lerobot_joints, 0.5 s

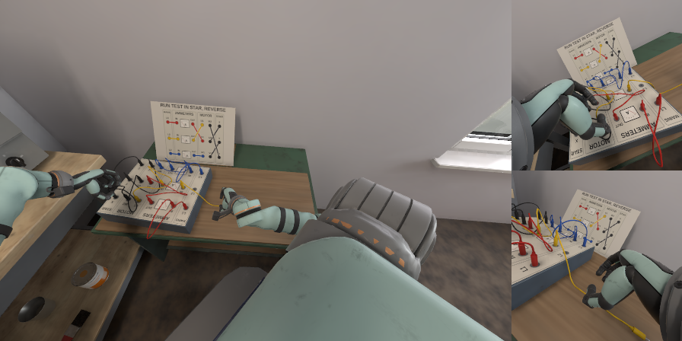R joints -6 33 -27 129 6 -82 116, 387 -227 129, 41 28 -87, 74 -65 14, 12, tips 15 22 91, 14 57 92, 6 37 63. L joints 64 23 -40 61 98 -75 17, 583 3 239, -26 -27 -93, -72 69 0, 11, tips 14 -22 90, 14 -57 92, 6 -36 62. Torso joints 297. Base. Head -46 46. Camera 85 -59 698, 43 -50 -75, -72 -69 5
{"right_j1.pos": -6.0, "right_j2.pos": 32.9, "right_j3.pos": -27.4, "right_j4.pos": 128.9, "right_j5.pos": 5.5, "right_j6.pos": -81.6, "right_j7.pos": 115.5, "right_grip.pos": 15, "right_thumb_x.pos": 14.7, "right_thumb_y.pos": 22.1, "right_thumb_z.pos": 90.9, "right_index_x.pos": 14.3, "right_index_y.pos": 56.6, "right_index_z.pos": 91.7, "right_middle_x.pos": 5.7, "right_middle_y.pos": 36.5, "right_middle_z.pos": 62.7, "left_j1.pos": 64.2, "left_j2.pos": 22.6, "left_j3.pos": -39.7, "left_j4.pos": 60.5, "left_j5.pos": 98.3, "left_j6.pos": -74.7, "left_j7.pos": 17.1, "left_grip.pos": 14, "left_thumb_x.pos": 14.1, "left_thumb_y.pos": -22.5, "left_thumb_z.pos": 90.3, "left_index_x.pos": 14.3, "left_index_y.pos": -56.5, "left_index_z.pos": 91.5, "left_middle_x.pos": 5.5, "left_middle_y.pos": -36.5, "left_middle_z.pos": 62.5, "t1.pos": 296.5, "forward.pos": 0.0, "left.pos": 0.0, "turn_left.pos": 0.0, "pan.pos": -46.4, "tilt.pos": 46.0}

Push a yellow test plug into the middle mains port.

{"right_j1.pos": -1.9, "right_j2.pos": 20.9, "right_j3.pos": -20.2, "right_j4.pos": 124.0, "right_j5.pos": 19.8, "right_j6.pos": -121.1, "right_j7.pos": 107.0, "right_grip.pos": 15, "right_thumb_x.pos": 14.5, "right_thumb_y.pos": 21.5, "right_thumb_z.pos": 90.9, "right_index_x.pos": 14.4, "right_index_y.pos": 56.7, "right_index_z.pos": 91.8, "right_middle_x.pos": 5.7, "right_middle_y.pos": 36.6, "right_middle_z.pos": 62.8, "left_j1.pos": 64.2, "left_j2.pos": 22.6, "left_j3.pos": -39.7, "left_j4.pos": 60.5, "left_j5.pos": 98.3, "left_j6.pos": -74.7, "left_j7.pos": 17.1, "left_grip.pos": 14, "left_thumb_x.pos": 14.5, "left_thumb_y.pos": -22.1, "left_thumb_z.pos": 90.0, "left_index_x.pos": 13.9, "left_index_y.pos": -56.4, "left_index_z.pos": 91.5, "left_middle_x.pos": 5.5, "left_middle_y.pos": -36.5, "left_middle_z.pos": 62.6, "t1.pos": 296.4, "forward.pos": -0.1, "left.pos": -0.1, "turn_left.pos": 0.0, "pan.pos": -46.3, "tilt.pos": 45.9}
